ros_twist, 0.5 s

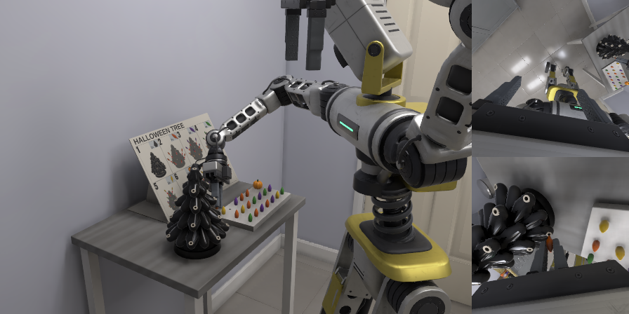R 371 -322 92, 5 61 -79, -44 -69 -57, 12. L 280 195 591, 0 0 -100, 0 -100 0, 110. Base. Camera 480 864 669, -13 -93 -34, -99 14 0

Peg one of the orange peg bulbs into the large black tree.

right_twist: {linear: {x: 0.010, y: 0.014, z: -0.025}, angular: {x: 0.00, y: 0.00, z: 0.00}}
right_gripper: {position: 0.000}
left_twist: {linear: {x: 0.000, y: 0.000, z: 0.000}, angular: {x: 0.00, y: 0.00, z: 0.00}}
left_gripper: {position: 0.110}
cmd_vel: {linear: {x: 0.000, y: 0.000}, angular: {z: 0.000}}
